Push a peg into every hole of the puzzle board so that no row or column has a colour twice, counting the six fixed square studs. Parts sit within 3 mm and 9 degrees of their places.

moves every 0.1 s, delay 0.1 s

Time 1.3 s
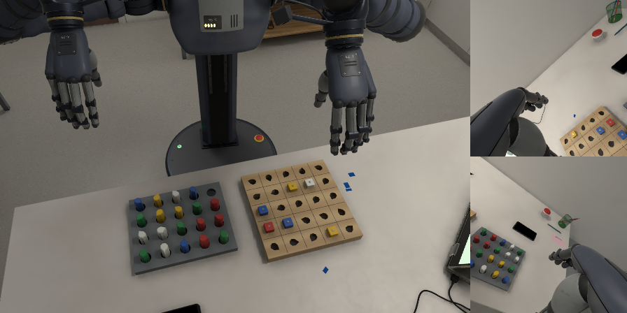C551 R432614376500600500515500401096t515488623i521606624m504606625r487607622l472604602e366606432 L544610358500600500485500599096t515512623i521394624m504394625r487393622l472396602e594599429

hold
B500500496
B501500484
B503500468
R498500500 L497500500 B504500453
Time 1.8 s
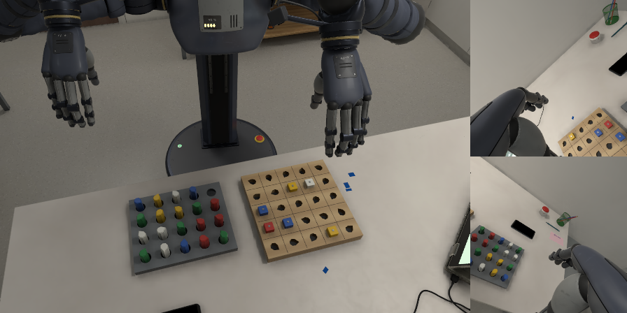C551 R427614378500600500510500401096t515488623i521606624m504606625r487607622l472604602e363606437 L538610355500600500489500599096t515512623i521394624m504394625r487393622l472396602e591599424

R497501500 L496500499 B504500442
B505500434
R499499502 B506500430
B506500430
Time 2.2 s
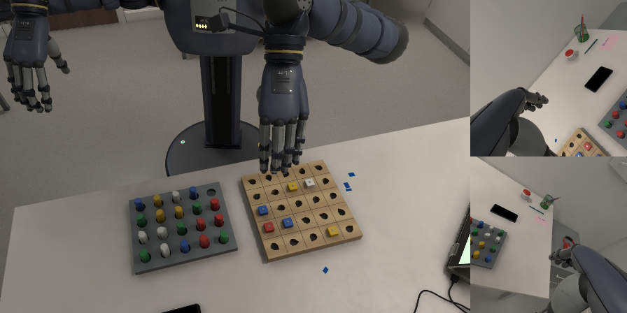C551 R406614388500600500494500400096t515488623i521606624m504606625r487607622l472604602e355606454 L511610347500600500506500600096t515512623i521394624m504394625r487393622l472396602e579599408

R500500500 B505500435
B504500443
B504500454
R501499500 B503500467
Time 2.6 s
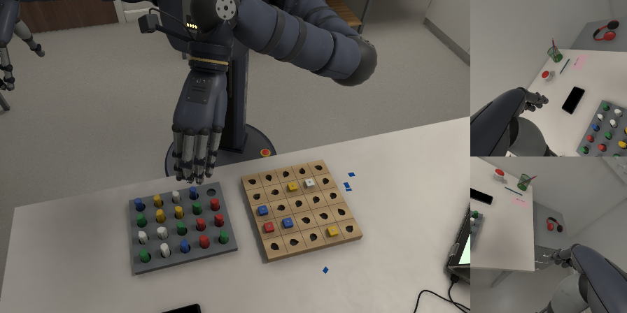C551 R384614405500600500474500403096t515488623i521606624m504606625r487607622l472604602e347606483 L479610343500600500526500597096t515512623i521394624m504394625r487393622l472396602e554599387

L502500499 B501500483
R502500499
R503499499 L503500500
hold
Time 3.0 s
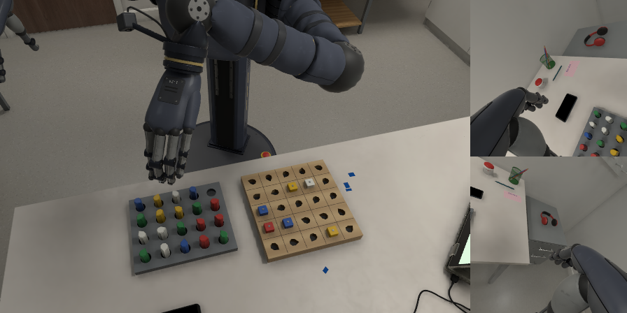C551 R382614407500600500471500404096t515488623i521606624m504606625r487607622l472604602e346606487 L474610343500600500529500596096t515512623i521394624m504394625r487393622l472396602e551599385

hold
hold
hold
hold
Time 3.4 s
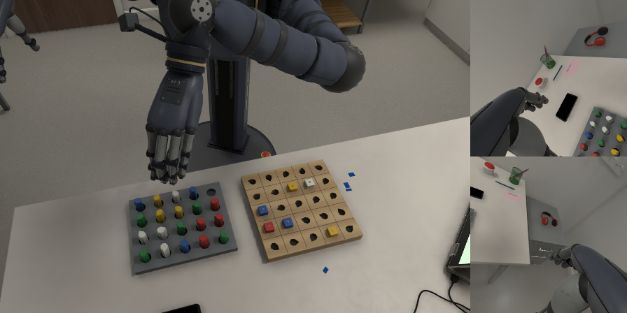C551 R382614407500600500471500404096t515488623i521606624m504606625r487607622l472604602e346606486 L475610343500600500529500596096t515512623i521394624m504394625r487393622l472396602e551600385

hold
Li499500500m500508500r500502501
Li497500500m500530494r500525500l501510505
Li495500500m501553474r501555484l504540505
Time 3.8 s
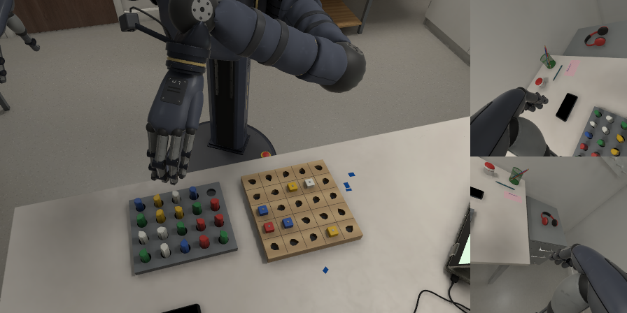C551 R382614407500600500471500404096t515488623i521606624m504606625r487607622l472604602e346606486 L475610343500600500529500596096t515512623i520394624m504406624r488401623l472398603e551600385

Li495500500m502550454r502559458l507562483
Lm502529458r502537446l506551456
Lm501509476r501512463l503523457
Ll500502475
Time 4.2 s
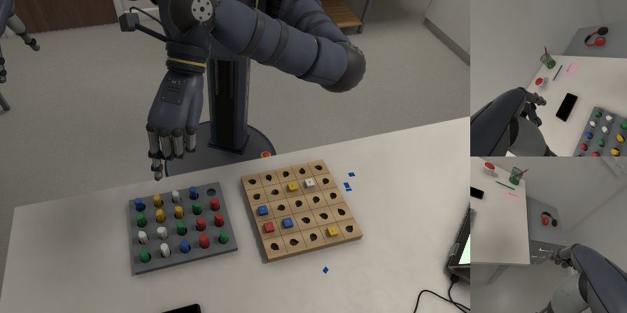C551 R382614407500600500471500404096t515488623i521606624m504606625r487607622l472604602e346606486 L475610343500600500529500596071t515512623i515395624m506456577r490460570l479462569e551600385

Lm500500498r500499497l500499494
Lm500500499r500500499l501500498
Ll501500498
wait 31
L503506503t500497501i500508502
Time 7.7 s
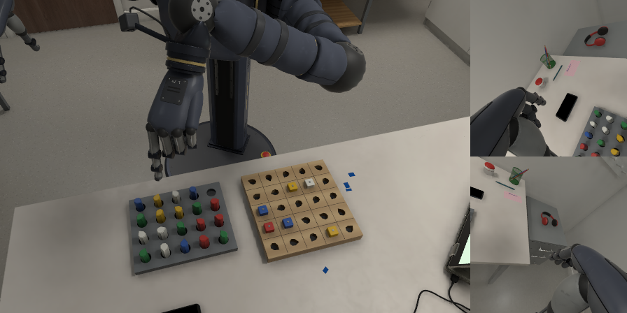C551 R382614407500600500471500404096t515488623i521606624m504606625r487607622l472604602e346606486 L475610343500600500529500596071t515512623i515395624m506457574r490460566l479461560e551600385

L506513507t500489502i500517502
L509521511t500489501i500516501
L511527514t500488500i500511500
L513532515t500490500i500510500
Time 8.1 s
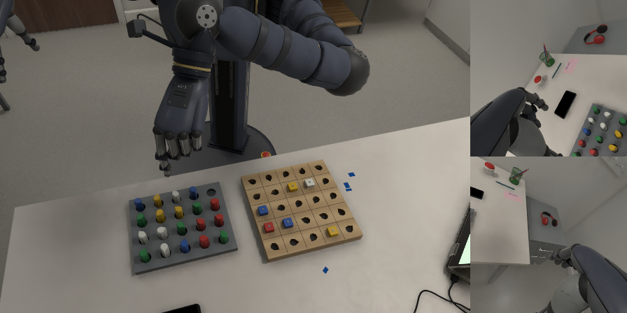C551 R382614407500600500471500404096t515488623i521606624m504606625r487607622l472604602e346606486 L478617346500600500529500596052t515501625i515412626m506457574r490460566l479461560e557605386

L513535515t500489500i500512500
L512536515500499500500t500488500i500511500
L511536514t500490500
L509537513t500490500i500506500e517515508
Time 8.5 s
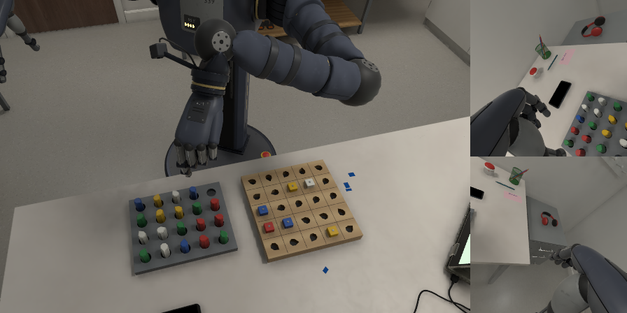C551 R382614407500600500471500404096t515488623i521606624m504606625r487607622l472604602e346606486 L483632353500600499528501596032t515488625i515424626m506457574r490460566l479461560e566614389

L509538512t500491500
L508538510t500495499i501509498m500500499r500499499l500499499
L507539509t500499500i500501500m500499500
L506540508501499500500t500495499i500505499m500499500l500500499
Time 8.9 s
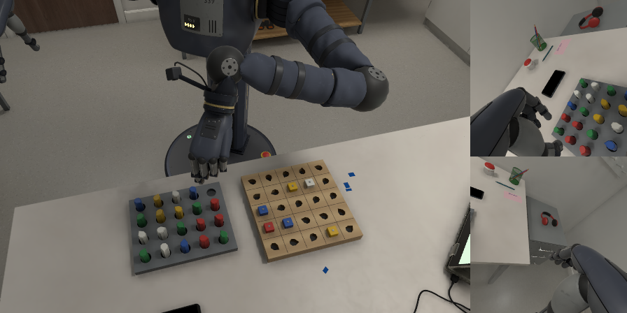C551 R382614407500600500471500404096t515488623i521606624m504606625r487607622l472604602e346606486 L486647357500600499528501596020t515479624i515430625m506457574r490460566l479461560e571619392

L506540506t501485497i501513497m500500498r500500498l500500498
L504538504t500499500i500498500m500500501r500500501l500501500
L503536503i499493501m500500501l500500501e505512506
L501531502
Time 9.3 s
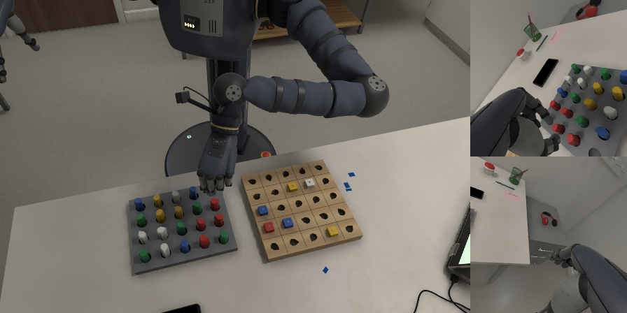C551 R382614407500600500471500404096t515488623i521606624m504606625r487607622l472604602e346606486 L489666360500600500527500596011t516472623i516435624m506456574r490460565l478461559e576628396

L500526501
L500520501l501500500
L500514500
L500507500
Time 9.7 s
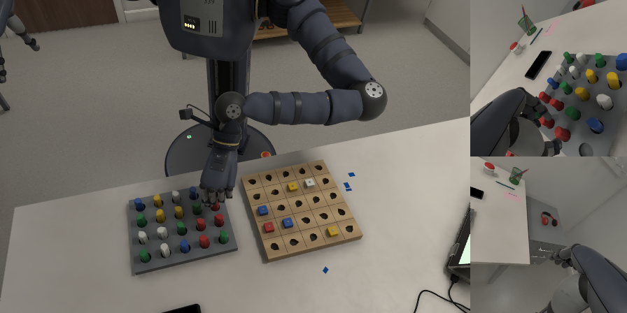C551 R382614407500600500471500404096t515488623i521606624m504606625r487607622l472604602e346606486 L489677361500600500527500596019t515477624i515429625m506456574r490459566l479461560e576632398

hold
L500500500
hold
Lt500496500i500503500
L501504499499499500500t500495500i500504500
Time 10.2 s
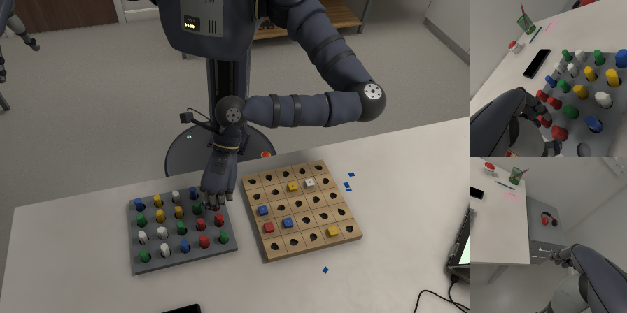C551 R382614407500600500471500404096t515488623i521606624m504606625r487607622l472604602e346606486 L489678361500600500527500596018t515476624i515430625m506456574r490459566l479461560e576632398

L502509499
L501511500t500496500i500504500
L500509500t500496500i500504500
L500505500t500496500i500504500
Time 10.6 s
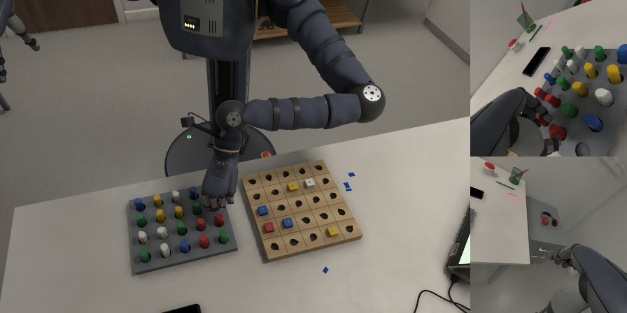C551 R382614407500600500471500404096t515488623i521606624m504606625r487607622l472604602e346606486 L489682360500600499526501596010t515471624i515435625m506456574r490459566l479461560e576634399

Lt500496500i500504500
Lt500496500i500504500
L500500500t499496500i500504500
Lt500498499i500502499
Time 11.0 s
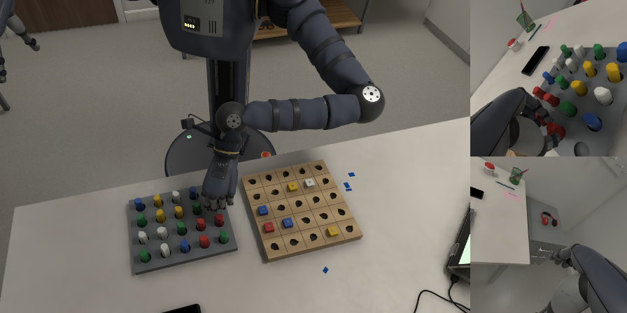C551 R382614407500600500471500404096t515488623i521606624m504606625r487607622l472604602e346606486 L489682360500600499526501596005t515467625i515438626m506456574r490459566l479461560e576634399

L500498500t501493498i501507498m500500498r500500498l500500498
L500488500500499500500t502488496i502512496m500500497r500500497
L502476499500498500500t501487496i502513496m500500497l501500497
L511469498500497500500t501486496i502513496m500500497r500500497
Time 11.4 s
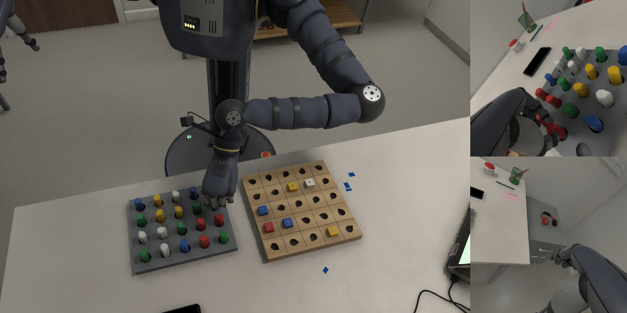C551 R382614407500600500471500404096t515488623i521606624m504606625r487607622l472604602e346606486 L490677360500600499525501597004t515466624i516439625m506456572r490460564l479461558e576633398

L523468496500496500500m500500497r500500497l501499497e518481505
L538477494500495500500m500500497e529481514
L548488492500495500500m500500497r500500497l500500498e535482522
L553497491501495500500m500500497l500500498
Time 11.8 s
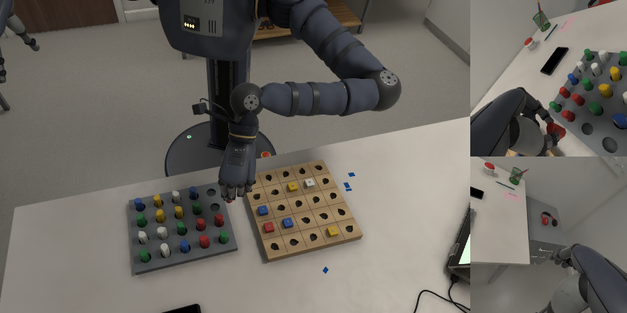C551 R382614407500600500471500404096t515488623i521606624m504606625r487607622l472604602e346606486 L505667358500600499518501598003t515466624i515439625m506456568r490460561l479460555e588625404

L553499490501496500500
L553500490500496500500m500500497r500499497l500499498
L553500490500495500500
L553500490500495500500
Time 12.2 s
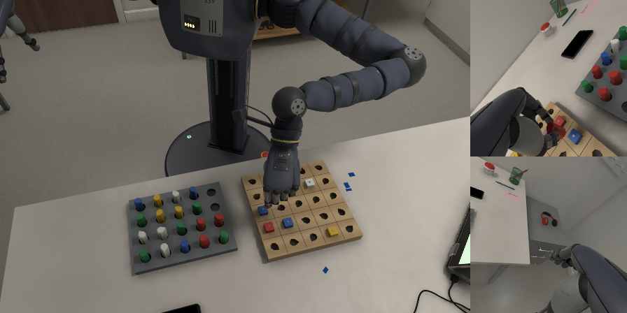C551 R382614407500600500471500404096t515488623i521606624m504606625r487607622l472604602e346606486 L528667353500600500511500599003t515466624i515439625m507456565r490459557l478459552e602619418

L553499490500495500500m500499498r500499499l500499499
L553500490500495500500
L553500490500495500500
L553500490500495499500r500499499
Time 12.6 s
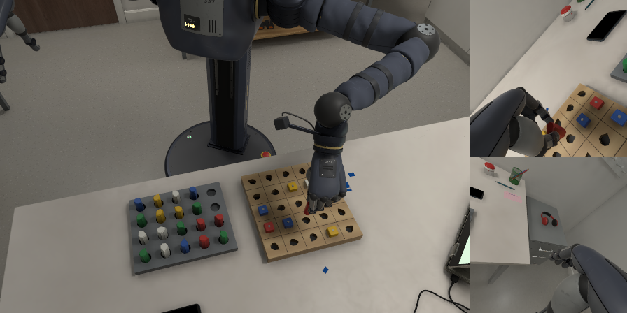C551 R382614407500600500471500404096t515488623i521606624m504606625r487607622l472604602e346606486 L551667349500600500504500600004t515466624i515439625m507455563r490458557l478458551e610613430

L551502491500495499500
L544509492499495500500
L534516494499495500500
L519519497500496500500
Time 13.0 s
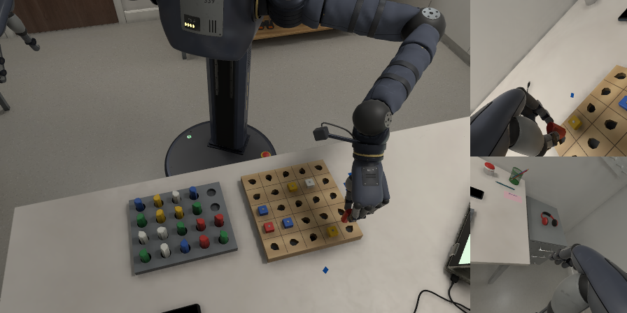C551 R382614407500600500471500404096t515488623i521606624m504606625r487607622l472604602e346606486 L571671346500600499497501600004t515466624i515439625m507455563r490457556l478458551e613609437

L507518499
L501511499
hold
hold
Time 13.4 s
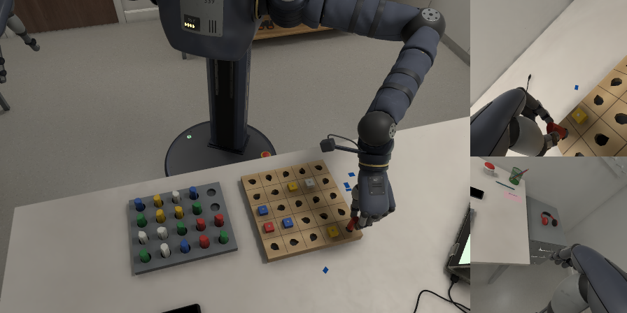C551 R382614407500600500471500404096t515488623i521606624m504606625r487607622l472604602e346606486 L572676345500600500495500600004t515466624i515439625m507455563r490457556l478458551e613609437

hold
L500502502497498499500
L499503503494497499500
L499504503
L499504501
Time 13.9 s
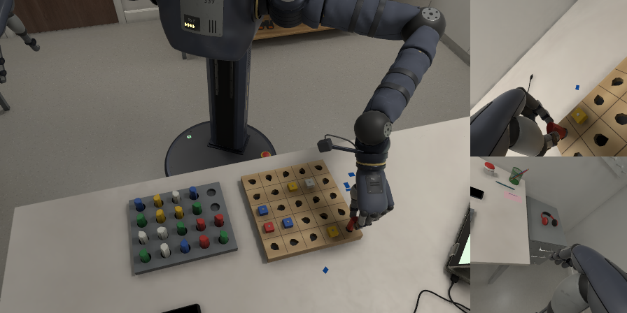C551 R382614407500600500471500404096t515488623i521606624m504606625r487607622l472604602e346606486 L572677346501600494492506600004t515466624i515439625m507455563r490457556l478458551e613609438

L500504500
L500504500
L500503500
hold
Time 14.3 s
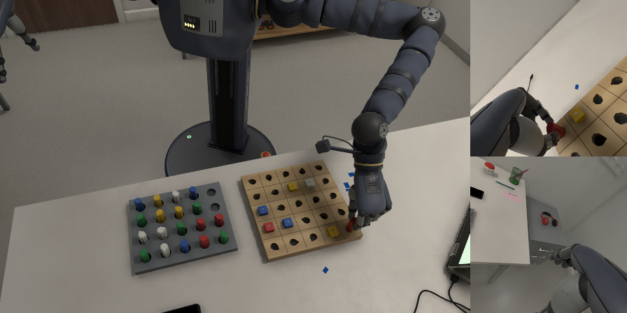C551 R382614407500600500471500404096t515488623i521606624m504606625r487607622l472604602e346606486 L572679346501600494492506600004t515466624i515439625m507455563r490457556l478458551e613609438

hold
hold
L500503500
L500506500
L500506500
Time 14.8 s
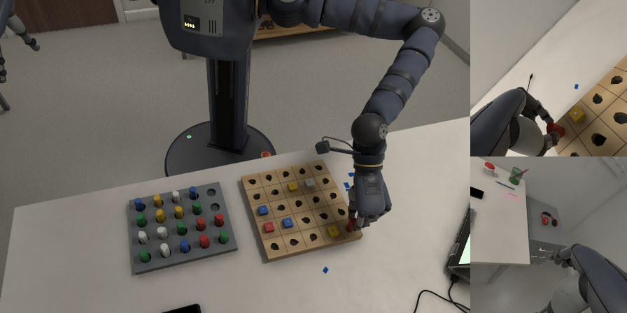C551 R382614407500600500471500404096t515488623i521606624m504606625r487607622l472604602e346606486 L572680346501600494492506600004t515466624i515439625m507455563r490457556l478458551e613610437

L500505500
L500503501
hold
hold
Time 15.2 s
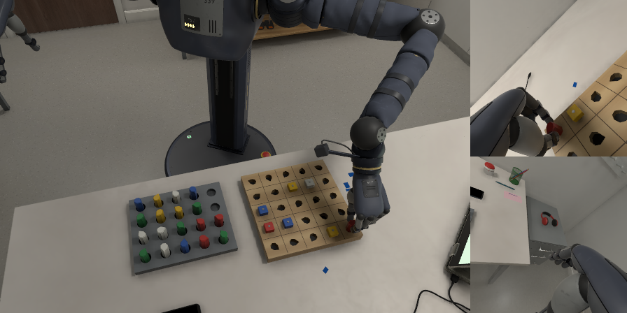C551 R382614407500600500471500404096t515488623i521606624m504606625r487607622l472604602e346606486 L572681346501600494492506600004t515466624i515439625m507455563r490457556l478458551e613610437

hold
L500500500t501493498i501507498
L500499500t500501500i500501500
Lt500502500i500499500
L500496500t500503500i500497500
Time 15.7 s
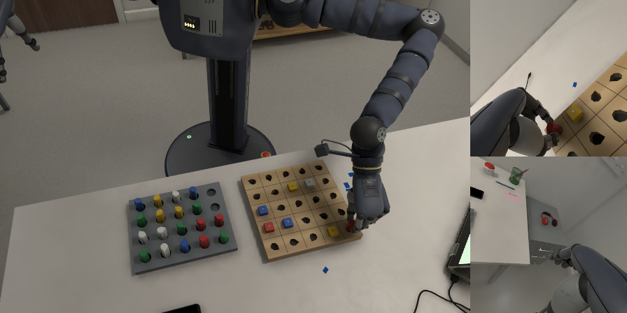C551 R382614407500600500471500404096t515488623i521606624m504606625r487607622l472604602e346606486 L572681346501600494492506600006t515468624i515438626m507455563r490457556l478458551e613610437

L499487500503502500500t500503500i500496500
L495479500505505500500t500508500i500492500m500500502r500501502l500501501
L482478502504508501500t500508500m500502507r500503503l500501504
L468483504502511501500m500500506r500502506l500501503
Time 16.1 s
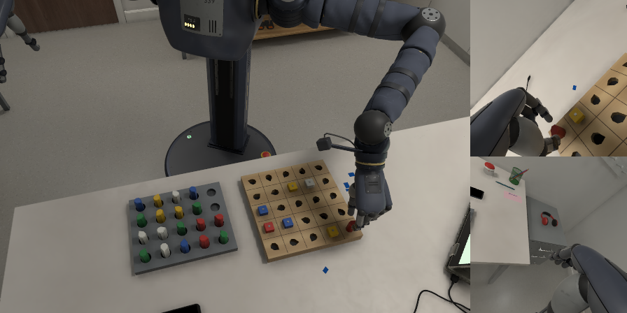C551 R382614407500600500471500404096t515488623i521606624m504606625r487607622l472604602e346606486 L570675346501600499497501600015t515473624i515432626m507455564r490458557l478459552e613609437

L458491506501512500500m500500506r500501504l501501505
L452497507500512500500m500501505r500500503l501501504
L449500507500512500500m500500502r500500502l501501504
L449500507500512500500m500500502r500500502l500500502e488511477
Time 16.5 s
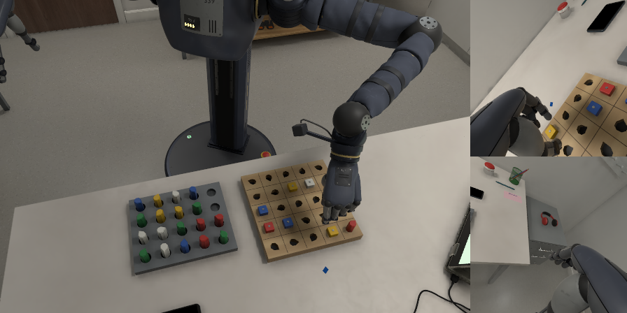C551 R382614407500600500471500404096t515488623i521606624m504606625r487607622l472604602e346606486 L548672349500600500517500598019t515477624i515429626m507456572r490460563l479461558e610614430

L449500507500512500500m500500502r500500502e486511476
L449499507500512500500r500500502l500500501e484511475
L449501508500512500500r500500502
L450500508500512500500
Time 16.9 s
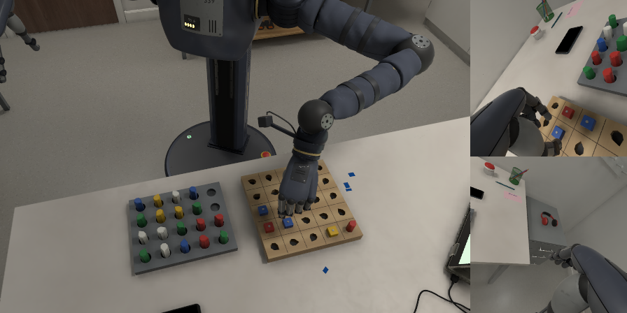C551 R382614407500600500471500404096t515488623i521606624m504606625r487607622l472604602e346606486 L526672352501600500535500594019t515477624i515429626m507456574r490460565l479461559e603619419

L449500508500512500500
L449500507500512501500
L450500507500512501500
L450500508500512500500e469509474
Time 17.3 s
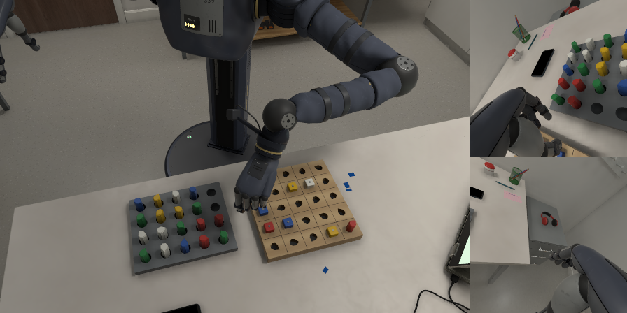C551 R382614407500600500471500404096t515488623i521606624m504606625r487607622l472604602e346606486 L504672355500600500552500586019t515477624i515429626m507456574r490460566l479461560e591625407

L449500508500512500500e466507474
L449500507500512500500
L450500507500512500500
L450500508500512500500
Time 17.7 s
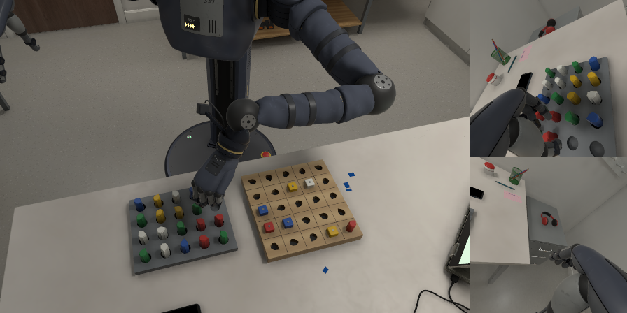C551 R382614407500600500471500404096t515488623i521606624m504606625r487607622l472604602e346606486 L484672358501600500565499576019t515477624i515429626m507456574r490460566l479461560e580628399

L450500508500512501500
L451502508500512501500
L456505507500512500500e464502488
L463508505500512500500
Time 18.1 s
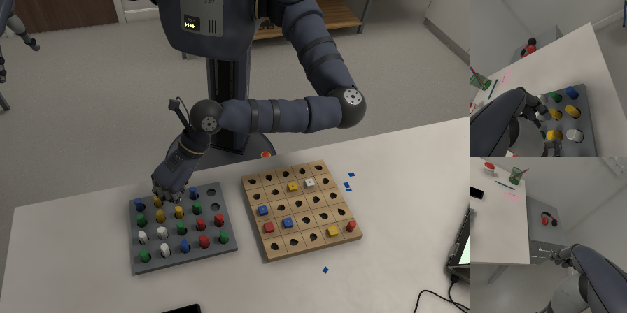C551 R382614407500600500471500404096t515488623i521606624m504606625r487607622l472604602e346606486 L460673362501600500579499561019t515477624i515429626m507456574r490460566l479461560e559631390

L475511503499509501500
L487514502499506501500
L495509501
hold
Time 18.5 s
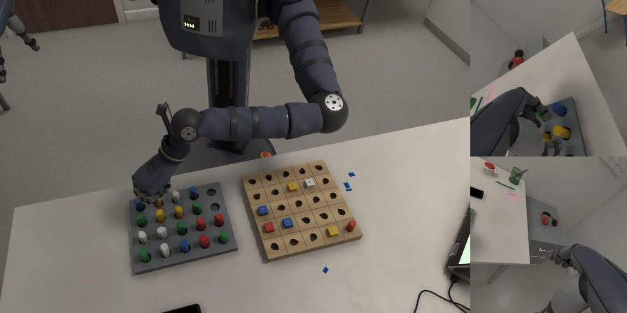C551 R382614407500600500471500404096t515488623i521606624m504606625r487607622l472604602e346606486 L453678362501600499585500553019t515477624i515429626m507456574r490460566l479461560e553633389

hold
hold
L501505500501500500500t500496500i499505500
L501510500t500495500
L501511500t500495500i500506500
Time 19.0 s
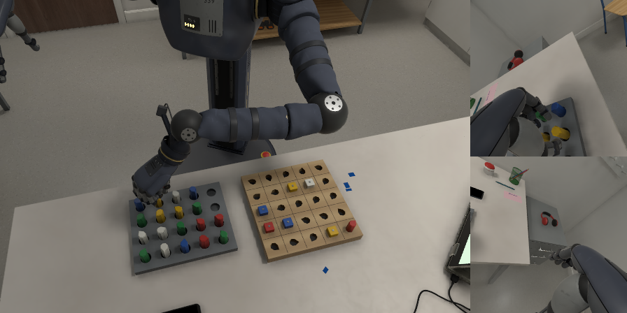C551 R382614407500600500471500404096t515488623i521606624m504606625r487607622l472604602e346606486 L453679362500600500585500553016t515475624i515431626m507456574r490460566l479461560e553634389

L500508500500499501500t500496500i500506500
L500505500t500496500i501506500
L500502500500500500500t500496500i501506500
Lt500496500i501506500
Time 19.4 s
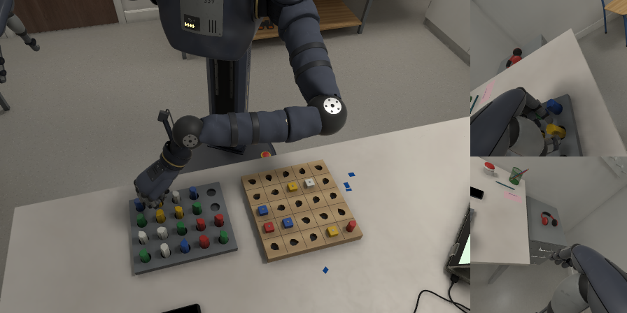C551 R382614407500600500471500404096t515488623i521606624m504606625r487607622l472604602e346606486 L453682362500600500584500554007t515470624i515438626m507456574r490460566l479461560e553636390

Lt500501500i500502500
Lt501495499i501506498m500500499r500500499l500500499
L501498500t501489497i502511496m500500497r500500497l500500497
L501488500500499500500t501484495i502514495l501500497
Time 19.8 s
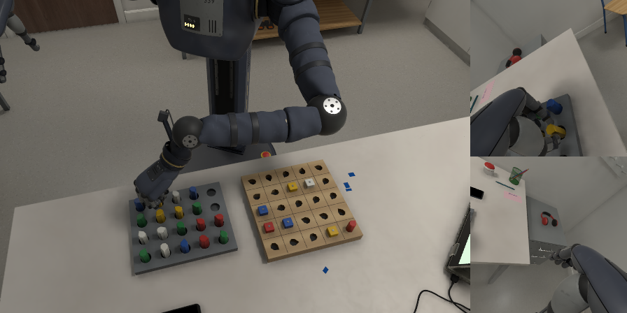C551 R382614407500600500471500404096t515488623i521606624m504606625r487607622l472604602e346606486 L453682362500600501584500554006t515470625i516441626m507456574r490460565l478461559e553635390

L502476500500497500500i502513495m500500497r500500497
L510469499500494500500t502485495i502514495m500500497r500500497l501499498
L522468499500492500500m500500497l501500498
L536478498500491500500m500500497r500500497l500500498e531486505
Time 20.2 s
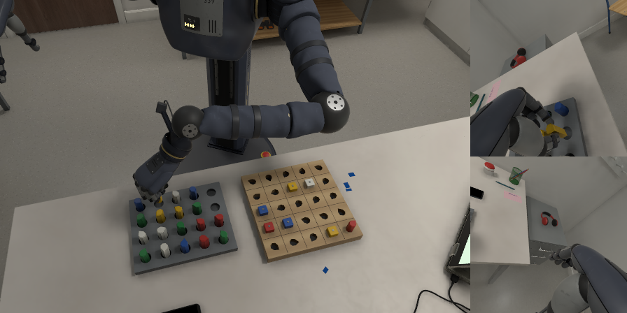C551 R382614407500600500471500404096t515488623i521606624m504606625r487607622l472604602e346606486 L456672362500600500581500559004t515468624i516441626m507456570r490460561l479460556e557631389

L547488497500491500500t502486496m500500497r500500497l500500498e541489511
L553496497500492500500e544491516
L553499497500492500500m500500497r500499498l500499498e544493520
L553500497501492499500
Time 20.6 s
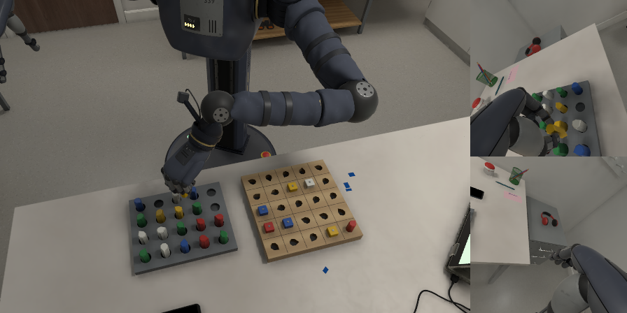C551 R382614407500600500471500404096t515488623i521606624m504606625r487607622l472604602e346606486 L477667361499600500572501569004t515468624i516441626m507456566r491460558l479460553e576627396

L552500497501491499500m500500497l500499498
L552500497500491500500m500499498r499499499
L553500497500492500500
L553500497500492500500
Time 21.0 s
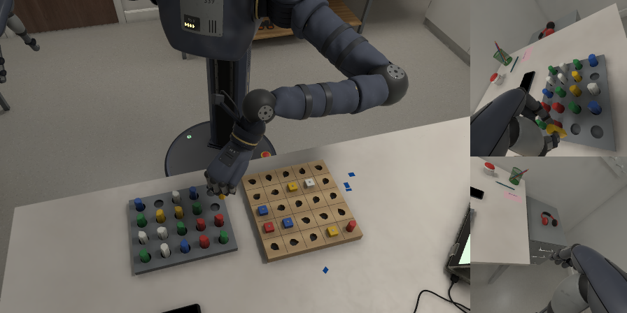C551 R382614407500600500471500404096t515488623i521606624m504606625r487607622l472604602e346606486 L500667360499600500563500578005t515468624i516441626m507455563r490459557l479459551e593623409

L552500498501491500500r500499499l500499500
L552500497501491499500
L553500497500492499500
L553500497500492500500
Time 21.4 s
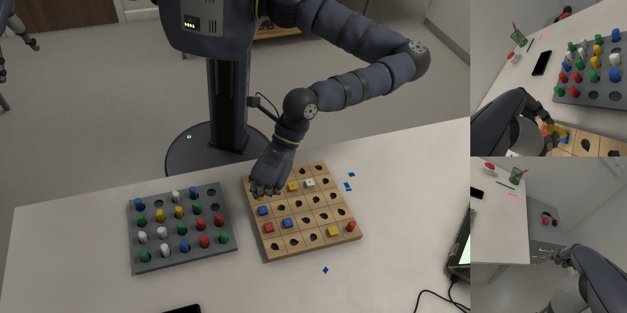C551 R382614407500600500471500404096t515488623i521606624m504606625r487607622l472604602e346606486 L523667359500600500552500585005t515468624i516441626m507455563r490458556l478458551e606616424

L553500497500491500500
L553500497500491500500
L553500497500491499500
L552501497500491499500
